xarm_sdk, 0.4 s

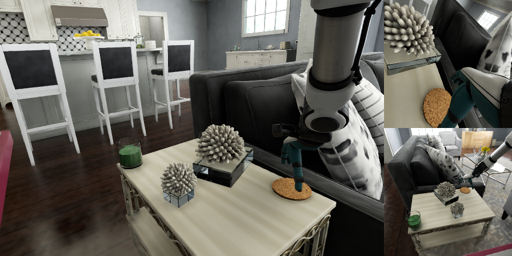R 946 -98 50, 0 0 -100, 71 71 0, 96, tips 15 -20 119, 21 114 120, 4 115 120, -13 115 117. Camera 439 -381 373, 53 78 -33, 81 -58 -5
arm.set_servo_cartesian([946.0, -97.7, 50.4, 179.9, 0.2, 135.1])
arm.set_gripper_position(850)
arm.move_thumb(14.6, -19.8, 118.6)
arm.move_index(21.2, 114.1, 119.7)
arm.move_middle(3.9, 114.6, 120.5)
arm.move_ring(-12.5, 114.8, 116.9)

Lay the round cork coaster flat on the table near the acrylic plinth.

arm.set_servo_cartesian([947.8, -94.8, 16.2, 179.4, 0.1, 135.1])
arm.move_thumb(14.7, -20.0, 118.5)
arm.move_index(21.1, 114.0, 120.0)
arm.move_middle(3.9, 114.9, 120.3)
arm.move_ring(-12.6, 115.4, 117.3)
